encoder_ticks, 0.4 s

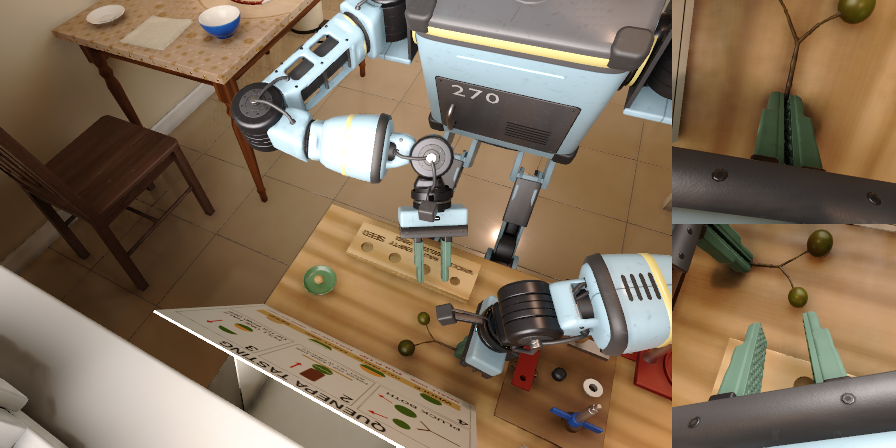R joints 105 25 -96 128 34 -80 81, 443 -1 83, 56 30 -77, 46 -89 0, 32. L joints 114 31 -104 94 91 -60 -26, 524 93 14, 1 -26 -97, -100 -4 0, 3. Torso joints 386. Base. Camera 828 74 743, -50 -34 -80, -47 88 -8
3246,2335,951,3509,2436,1139,2967,32,3339,2402,865,3116,3087,1364,1749,3,386,0,0,2048

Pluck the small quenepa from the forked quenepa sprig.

3218,2328,931,3464,2398,1179,2957,32,3334,2396,873,3097,3110,1347,1666,0,385,0,0,2048
